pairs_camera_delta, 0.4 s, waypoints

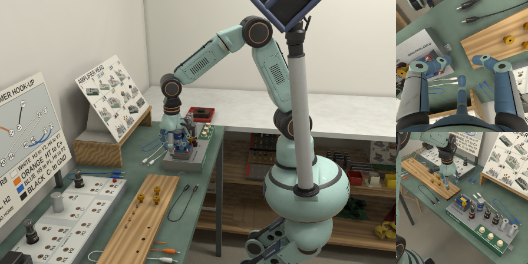R -94 63 1445, 1 90 43, -91 18 -37, 47, tips 0 -32 147, 27 15 147, -28 16 147. Base. Camera 1668, -1 -91 -42

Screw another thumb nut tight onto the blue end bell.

position x=-48 y=+59 z=-94 rotation rx=-0.6 ry=-23.8 rz=-11.0 grip=+1 thumb thumb_x=+0 thumb_y=-1 thumb_z=+0 index index_x=+0 index_y=+0 index_z=+0 middle middle_x=+0 middle_y=+1 middle_z=+0 | base forward=+0 left=+0 turn_left=+0.0
